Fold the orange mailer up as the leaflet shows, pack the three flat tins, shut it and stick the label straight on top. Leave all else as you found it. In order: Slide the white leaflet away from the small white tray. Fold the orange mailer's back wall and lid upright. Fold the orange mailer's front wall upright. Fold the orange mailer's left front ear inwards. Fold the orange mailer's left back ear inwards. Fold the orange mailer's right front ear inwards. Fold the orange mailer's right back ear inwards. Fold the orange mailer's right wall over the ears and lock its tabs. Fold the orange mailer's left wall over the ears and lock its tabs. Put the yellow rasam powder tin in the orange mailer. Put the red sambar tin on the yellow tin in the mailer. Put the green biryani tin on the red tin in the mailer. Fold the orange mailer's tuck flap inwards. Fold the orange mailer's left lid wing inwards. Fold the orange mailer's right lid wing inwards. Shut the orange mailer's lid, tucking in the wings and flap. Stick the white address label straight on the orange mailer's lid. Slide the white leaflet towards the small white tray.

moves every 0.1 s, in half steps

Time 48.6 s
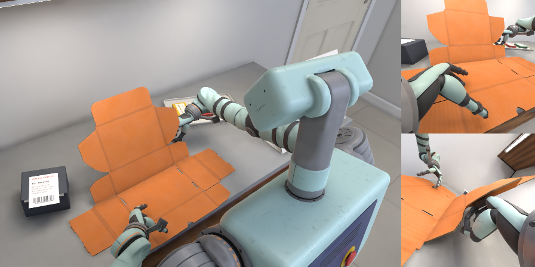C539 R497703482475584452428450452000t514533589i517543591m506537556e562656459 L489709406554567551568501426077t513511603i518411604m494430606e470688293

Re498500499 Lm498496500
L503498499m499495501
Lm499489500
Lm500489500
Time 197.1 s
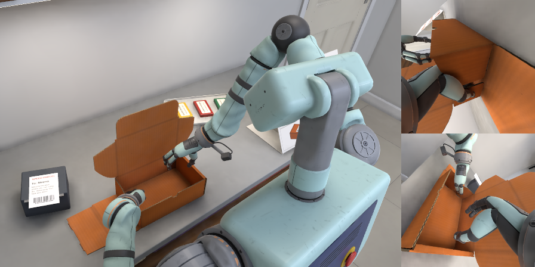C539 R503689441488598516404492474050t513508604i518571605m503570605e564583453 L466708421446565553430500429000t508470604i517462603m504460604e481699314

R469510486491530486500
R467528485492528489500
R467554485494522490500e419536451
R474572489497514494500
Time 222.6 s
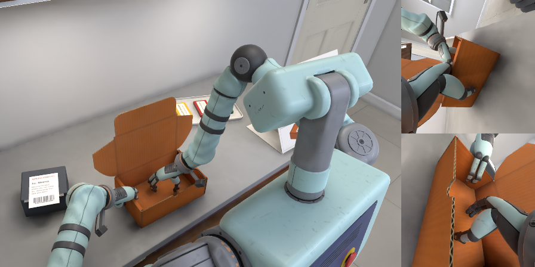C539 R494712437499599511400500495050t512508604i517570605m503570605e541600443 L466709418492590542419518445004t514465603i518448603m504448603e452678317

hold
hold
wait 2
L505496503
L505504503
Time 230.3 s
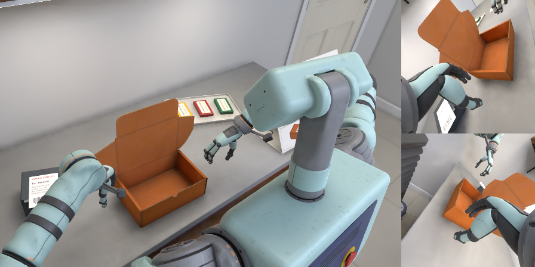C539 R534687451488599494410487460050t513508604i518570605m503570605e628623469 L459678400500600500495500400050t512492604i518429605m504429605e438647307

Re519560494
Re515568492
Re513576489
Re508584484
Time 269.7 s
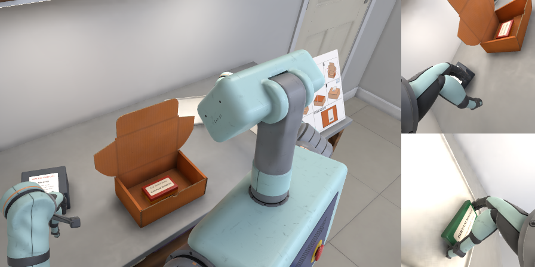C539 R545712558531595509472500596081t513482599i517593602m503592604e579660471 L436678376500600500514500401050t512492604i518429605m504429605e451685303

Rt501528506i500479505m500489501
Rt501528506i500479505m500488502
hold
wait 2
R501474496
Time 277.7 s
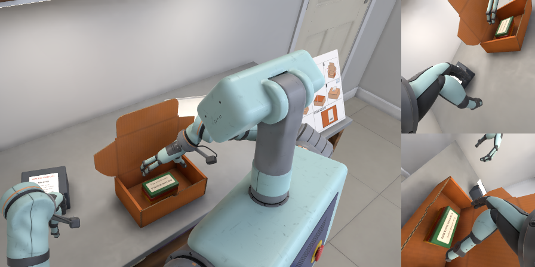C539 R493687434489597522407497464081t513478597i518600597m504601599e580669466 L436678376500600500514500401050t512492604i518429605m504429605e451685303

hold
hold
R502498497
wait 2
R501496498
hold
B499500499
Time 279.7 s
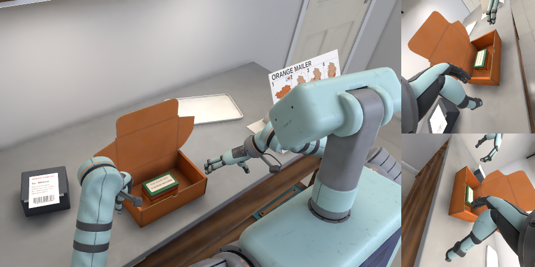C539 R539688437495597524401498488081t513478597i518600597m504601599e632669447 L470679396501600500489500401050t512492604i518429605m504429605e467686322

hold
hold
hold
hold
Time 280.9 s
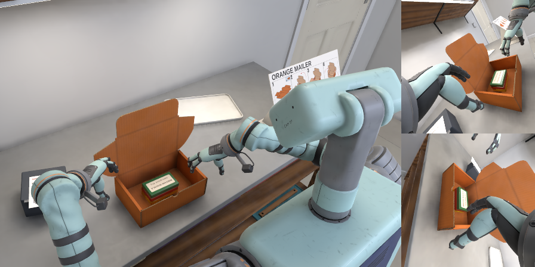C539 R522687436498598518400498504072t513495604i518579605m504580605e611671449 L460670402531589534494538408061t512497604i518424605m504423605e476691327

R455496497496512500500t500507500i500488500m500488500 L474478514528500477500e519504526
R455496497496512500500t500509500i500487500m500488500 L474478514528500477500e515502529
R455494497496512500500t500512500i500495500m500495500 L474478514528500477500e514500528
R455494497496512500500t500512500i500495500m500495500 L474478514528500477500e511498529
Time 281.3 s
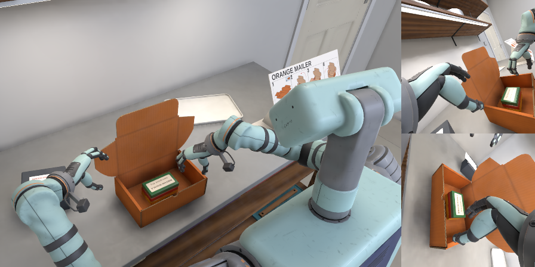C539 R512687436501599514401499513047t513506604i518566605m504566605e599671449 L454665406546572552502557418061t512497604i518424605m504423605e479692333

R455496497495512502500t500503500m500498500 L474480514528500477500e507496523
R455496497495512502500t501513499i500488499m500493499 L474480514528500477500e499494513
R456494495497512501500t500503500i500498500m500498500 L476478515528500477500e498494514
R456498495496514500500i500499500 L475478517529500476500e497492516
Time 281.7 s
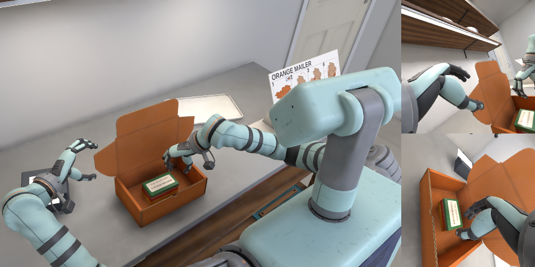C539 R501687435502599511403499523030t513517604i518558605m504561605e589670446 L448660410558550564513572432061t512498604i518424605m504423605e479691336

R458506496493516501500t499499500i500504500 L478480521529502476500e497492516
R462514496495516502500 L484480526528500477500e496490518
R471524496495516502500i500502500 L496480538523500482500e499492517
R482534496495514502500 L511482549517500488500e499490517
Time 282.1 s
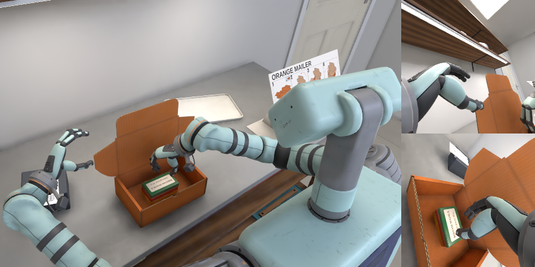C539 R492690434503600505406501535034t512516604i518562605m504562605e581671442 L444655417565525571525581448061t512498604i518424605m504423605e479689340

R491542500497508501500 L524488553508498493500e499494513
R497542501 L531492549e498494505
R502532501 L520494529e497496503
R503522499
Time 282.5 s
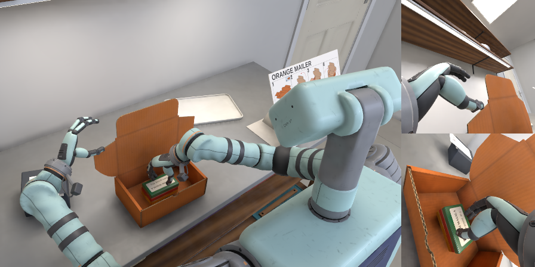C539 R491700435503600504408501538034t512516604i518563605m504562605e581675440 L449654427566521572529582451061t512498604i518424605m504423605e478688341

R503518499
R503516499 L503498497
hold
Ri500501501m500501500
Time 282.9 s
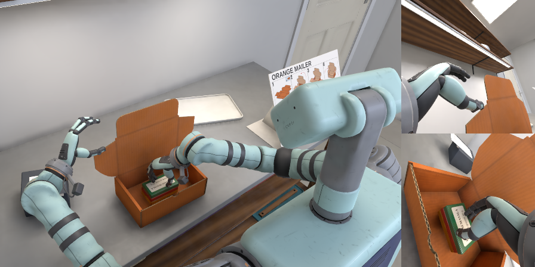C539 R491701434502600504408500538034t512516604i518563605m504562605e582675439 L449653427566521573529582451061t512498604i518424605m504423605e478688341

R502516501t501500501
Rm499501500
hold
hold
L501496503
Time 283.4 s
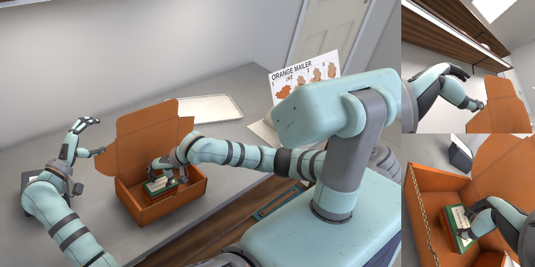C539 R491701434502600504407500538034t512516605i517562605m503563605e582675439 L449654427566521573529582451061t512498604i518424605m504423605e478688341

Ri501502501m501499500 L500496504
hold
Rt502500500
hold
hold
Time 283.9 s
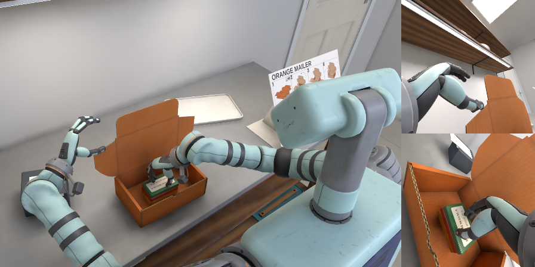C539 R491701434502600504407500538034t512516605i518562605m504562605e582675439 L449653427566521573529582451061t512498604i518424605m504423605e478688342

Ri501503501 L526504520e504504500
L552508541e510508498
L555506543e506506496
L547504537502502501500e501500498
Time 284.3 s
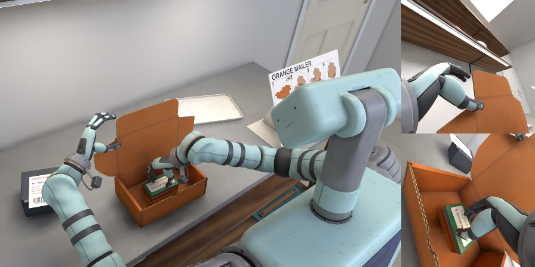C539 R491701435501600504407500538034t513516604i518562605m504562605e582675439 L459655435566521572528582451061t512498604i518424605m504423605e480689341

L527502523511508509500e494490513
Ri500504501 L508502510520514520500
L503500503522516523500
L502498501522514523500
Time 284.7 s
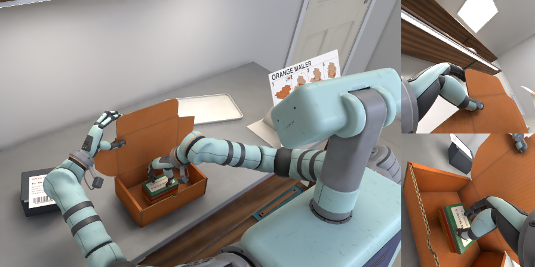C539 R491701434501600504407500538034t513516604i518562605m504562605e582675439 L462656437570520569511592462061t512498604i518424605m504423605e478685345

L503498499523508526500
L503498497525504527500
L506498496525502527500
L507498494525500527500
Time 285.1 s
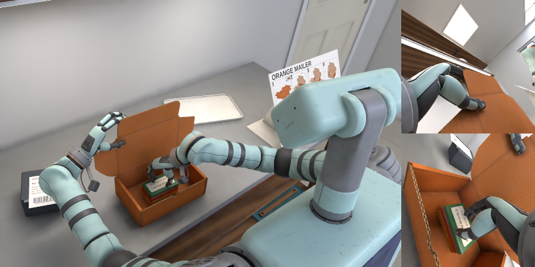C539 R491701434501600504407500538034t512516604i518562605m504562605e582675439 L463656436568520571491598480062t517498604i517423605m504423605e476682350

Ri500505501 L509498495525500527500t496500500
L509500495524500529500t494500500
L511502494524498530500t491500500
Ri501505501 L513504495523498532500t489500500
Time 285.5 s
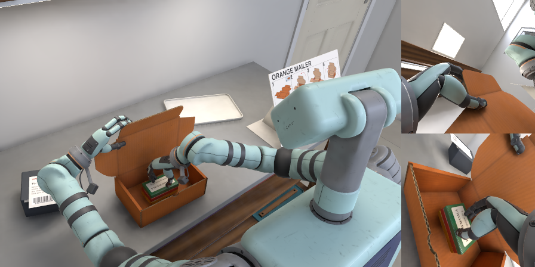C539 R491701434501600504407500538033t512516604i517562605m504562605e582675439 L465656434563521575471596498061t519497605i516423605m504423605e476680351

L512506497521500531500t488501500i502501500
L512506497520498533500t487502499
L513508495522498534500t487502499
Rt502500500 L513510495522498534500t487503498i502501500
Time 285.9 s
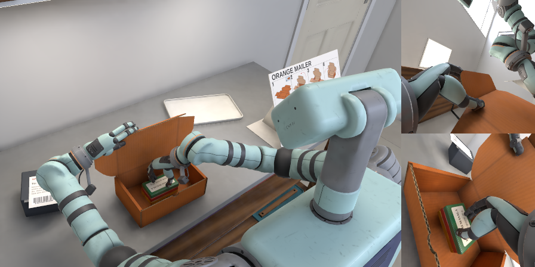C539 R491701434501600504407500538033t512516604i518562605m504562605e582675439 L467658433557523579449585512060t514496605i517423605m504423605e476680351

Ri501505501 L511512496520498533500i502501500
L510512498517498534500t489504498
L510514498517500534500i503501501
Ri501506501 L508520497514500533500t492505499
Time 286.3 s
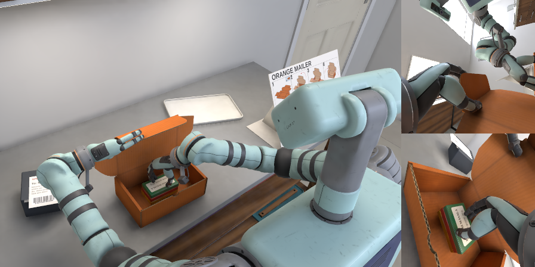C539 R491701434501600504407499538033t513516604i518562605m504562605e582676439 L469661432550525583430568522059t509495604i518423605m504423605e476680351

L508530497502498521500t494506499
Rt502499501 L508538497491494505500i502501500
L506536496483492490500t500507500
L503530497476490480500t502506500
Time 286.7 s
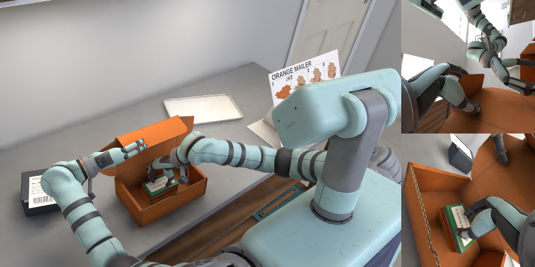C539 R491701434501600504407500538033t513517605i518563605m504562605e582675439 L471668431546531583429570513064t505500604i519422605m504423605e478684348

L504526500473488477500t504505500i501502500
Ri500505500 L504524500471488476500t506497501i499504500m500502500
L503522499470490478500t505487501i498508501m500504500e507518475
Rt502498500 L502520501470488478500t504489501i498507501m500503500e494514464
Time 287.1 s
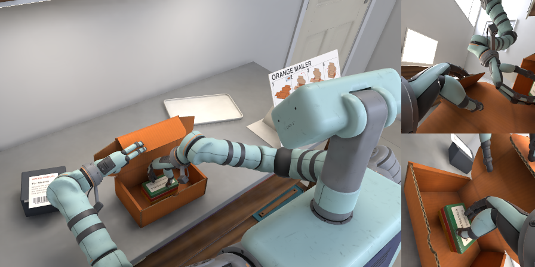C539 R491701434502600504407500538033t513517605i518563605m504562605e582675439 L472673430546540579442581492058t511495605i518424605m504424605e481689343

Ri500505501 L502516501470486478500t502494500i499504500e491514461
L503512499472486479500t501505500i500498500m500500501e500514467
L503512499471486481500i500496500m500500501
L503510499470484480500i500497500
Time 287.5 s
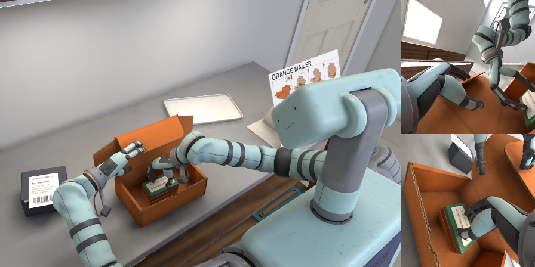C539 R491701434502600504407500538033t513516604i518563605m504562605e582675439 L472676430545550574458585469062t512496605i518424606m504419605e481692336

Rt502498500 L503508499472484479500m500504500
L503508499472482479500m500506500
L501506498472480479500m499508500
L502504496474480480500m499509500
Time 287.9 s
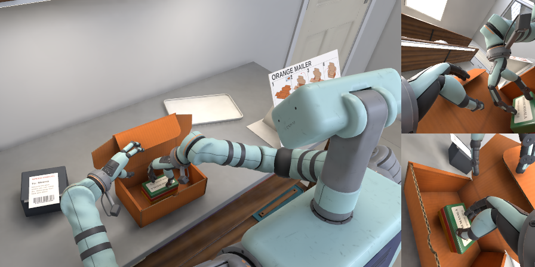C539 R491701434501600504407500538034t513516604i518563605m504562605e582675439 L473677429543557570476582447063t512498605i518423606m504420605e482694331

Rt502497501 L502502496474480480500
L499500497474478480500m499507500
L501494494477478479500m499506500e505508480
L500488489479478478500
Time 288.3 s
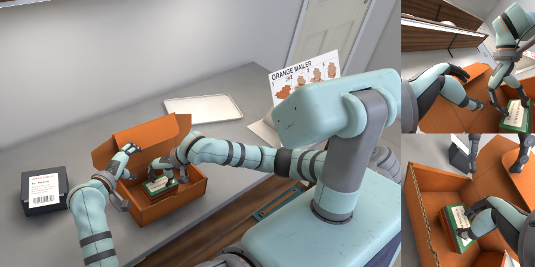C539 R491701434501600504407500538033t513516604i518563605m504562605e582675439 L473676427542563565498573431060t512498605i518423606m504426605e483696326

L502482486479480478500m499503500
L502482481479482478500m499500500
L494476469480488480500
L487470457484492482500m499498500
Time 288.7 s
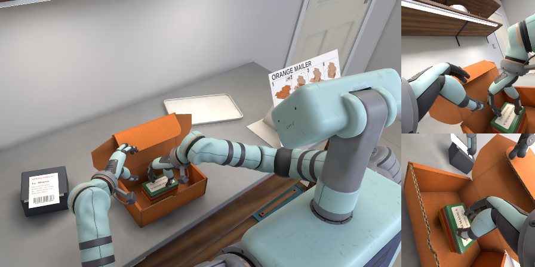C539 R491701434501600504407500538033t513516604i518563605m504562605e582675439 L473672421545566561518560422060t512498605i518423606m503427605e480695320

L475466454484492482500
L467466457484492482500m499498500e462478472
L460472462490494489500m499498500e469480475
L458480468497498497500m500498500e476482476
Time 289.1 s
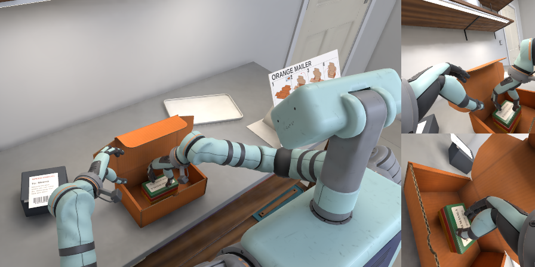C539 R491701434502600504407500538034t513516605i518562605m504562605e582675439 L465665412548566557528551418061t512498605i518423606m502425605e472691313

L458484468m501498500e480484476
L459486468e481486478
Rt501496500 L475492482
hold
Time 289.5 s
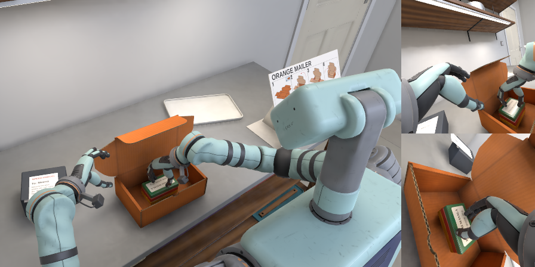C539 R491701434502600504407500538034t513516604i518562605m504562605e582676440 L458663406548566558527551418062t512498605i518423605m503423605e469688309

Ri501506502 L499498502
Rt502497501
L498500504498500499500i500502500m500503500
Rt500501500 L481508518490494493500t500494500i500504500m500505500
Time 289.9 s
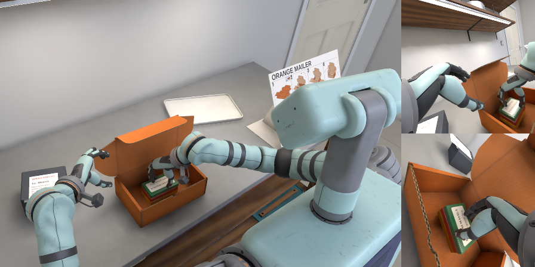C539 R491701434501600504407499538037t514513605i518562606m504562605e582676439 L457664407549566557529549418060t512498605i518424605m503425605e468688309

Rt499503499 L461514533482486487500t500492500i500504500m500505500
Ri501506500 L454516539476484485500t500497500i500504500m500505500
Rt499502500 L454518539475482487500t500499500i500504500m500504500
L454518539475482487500t500499500i500504500e478472538
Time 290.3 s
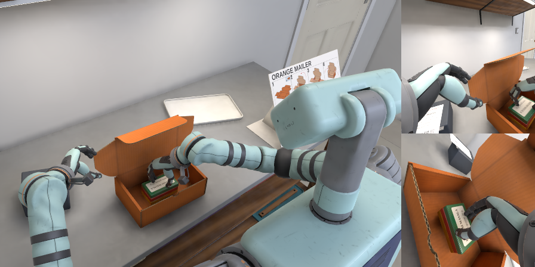C539 R491701434501600504407499538034t513515604i518562605m504562605e582676439 L447668415550570551543530415050t512492605i518429605m503431605e462682314

L454516539475482487500
Rt499501500 L455516541477482487500
L453518540477482487500t500502500
L453518540475482487500t500496500i500504500m500502500
